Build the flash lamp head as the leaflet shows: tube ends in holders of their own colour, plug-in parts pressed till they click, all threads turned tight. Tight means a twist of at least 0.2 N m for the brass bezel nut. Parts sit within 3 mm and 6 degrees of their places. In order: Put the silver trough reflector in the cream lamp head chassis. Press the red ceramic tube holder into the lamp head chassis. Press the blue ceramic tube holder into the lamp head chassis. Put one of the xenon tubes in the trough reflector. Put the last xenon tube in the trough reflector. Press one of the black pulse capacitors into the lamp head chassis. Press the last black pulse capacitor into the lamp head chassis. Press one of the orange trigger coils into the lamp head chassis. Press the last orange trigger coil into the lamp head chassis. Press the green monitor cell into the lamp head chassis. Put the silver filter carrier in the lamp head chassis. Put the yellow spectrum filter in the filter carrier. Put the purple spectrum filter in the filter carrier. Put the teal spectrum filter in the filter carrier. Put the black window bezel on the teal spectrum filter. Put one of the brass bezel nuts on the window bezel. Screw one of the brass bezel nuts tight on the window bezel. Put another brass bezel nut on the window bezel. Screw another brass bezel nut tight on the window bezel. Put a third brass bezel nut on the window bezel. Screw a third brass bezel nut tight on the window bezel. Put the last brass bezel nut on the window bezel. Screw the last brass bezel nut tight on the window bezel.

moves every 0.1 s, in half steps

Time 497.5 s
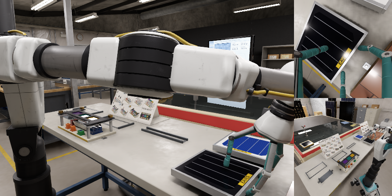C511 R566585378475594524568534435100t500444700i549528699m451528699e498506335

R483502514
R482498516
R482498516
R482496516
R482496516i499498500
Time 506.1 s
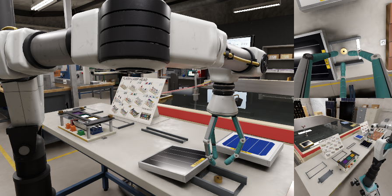C511 R552579393499600501507501400033t500477700i520511699m480512699e494495327

hold
hold
hold
hold
R496508502
R496520502
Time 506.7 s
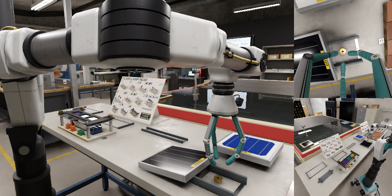C511 R553580393499600500505500400033t500477700i520511699m480512699e494495327

R496538502
R498550502500500498500
R498560502
R498562502
R498552502
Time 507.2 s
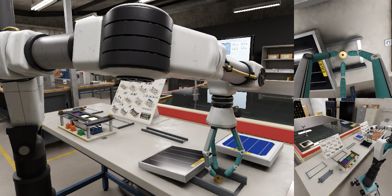C511 R553590393500600499505500400033t500477700i520511699m480512699e494499328

R496538502
R498520502
hold
hold
Rt500503500i498499500m502499500
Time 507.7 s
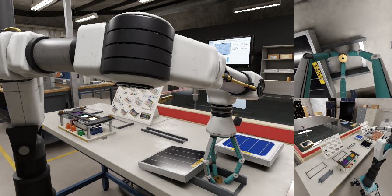C511 R553595393500600500505500400033t500477700i520511699m480512699e495501328

Rt500505500i496498500m504497500
Rt500506500
Rt500506500i496498500m504498500
Rt500505500i496498500m504498500
Rt500501500i500499500m501500500
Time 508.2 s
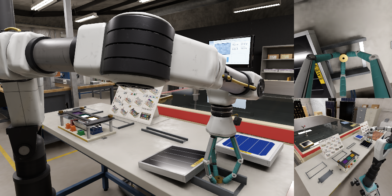C511 R553595393500600500505500400022t500484700i516509700m484509700e495501328

Rt500504498i495496498m506496498
Rt500508497i489493496m511493496
Ri489494496
Rm510495496
hold
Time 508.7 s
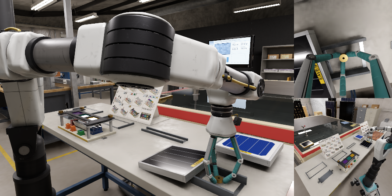C511 R553595393500600500505500400020t500485699i515509699m485508699e495501328

hold
R496478502
R494456503500498500500
R485424509500490500500e493472489
R472404517500480500500e493460489
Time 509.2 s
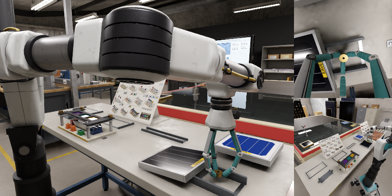C511 R552590393500600500506500400020t500485699i515509699m485508699e494499328

R448396537500462500500
R424398555500442500500
R403410569500424502500
R390424580500414502500
R383440585500408502500
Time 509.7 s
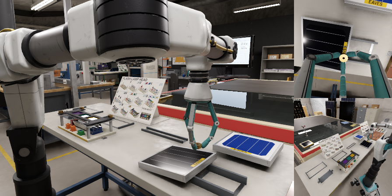C511 R536570405500600500549500413020t500485699i515509699m485508699e493491327

R379448586500404502500
R377458586500402502500e515480530
R377462588500402502500e519476536
R377468588500402500500
R377470588500404500500
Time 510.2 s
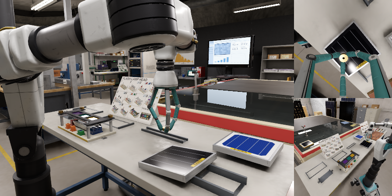C511 R514563420500600500590500457020t500485699i515509699m485508699e496486334

R377474588500404500500
R377476588500404502500
R375478588500402502500e530484583
R375480588500402502500e529484593
R377482588500402502500e526480601
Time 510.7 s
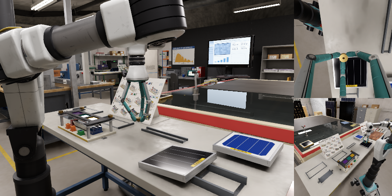C511 R487558439500600500596500530020t500485699i515509699m485508699e503482351

R377484588500404502500
R377486588500404502500
R377488588502404500500
R375490586502402500500
R375490586502402500500e499496637
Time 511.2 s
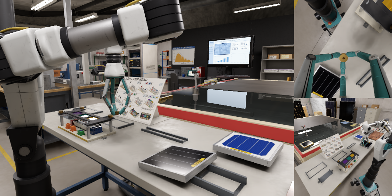C511 R463556456500600500556500583020t500485699i515509699m485508699e506480377

R375490588500402502500e490494642
R377492588500404502500
R377496588500404500500
R379500586502404500500
R386504579502410500500
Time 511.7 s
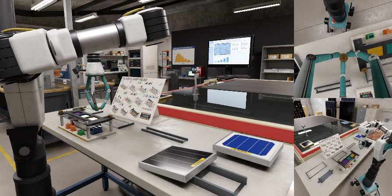C511 R439555474500600500492500600020t500485699i515509699m485508699e501479408

R399508570502420500500
R424516553500442500500i489494496m509496497
R448520535500462500500
R472516519502480500500
hold
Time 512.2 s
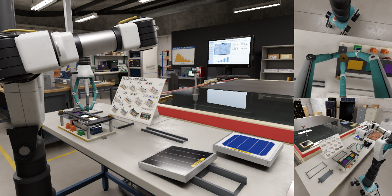C511 R427558482500600500459500591020t500485699i515509699m485508699e494482425

hold
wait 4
R498500500
hold
hold
R498500498498492500500
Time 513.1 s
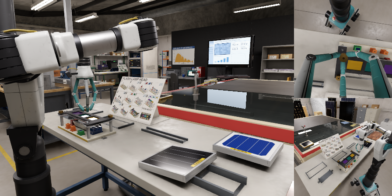C511 R426559482500600501459499591020t500485699i515509699m485508699e495483425

R498502496498484500500
R499508494498478500500
R499514494500478500500
R498526496500482500500
R498536498
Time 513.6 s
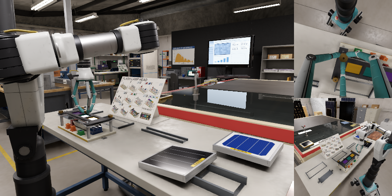C511 R427561481500600500448500585020t500485699i515509699m485508699e495485425

R498544500e502520502
R496544500
R498534500
R496524500
R498514502
